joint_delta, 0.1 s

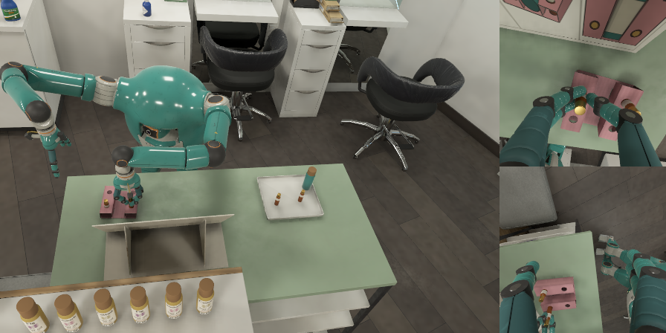R joints 140 95 -90 113 -60 97 39, 422 -293 149, -8 6 -99, -98 -17 7, 126, tips 0 -75 145, 12 74 147, -12 74 147. L joints 126 38 -75 86 -80 94 10, 510 -19 71, 1 2 -100, 39 -92 -1, 4, tips 0 13 145, 12 -3 146, -12 -15 147. Torso joints 356. Base. Camera 1370 344 1265, -69 4 -73, -9 99 13

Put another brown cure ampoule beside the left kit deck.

Ri500499500m500500500 L485497508467522503469496t500493498i500499501m500513495 B500500500
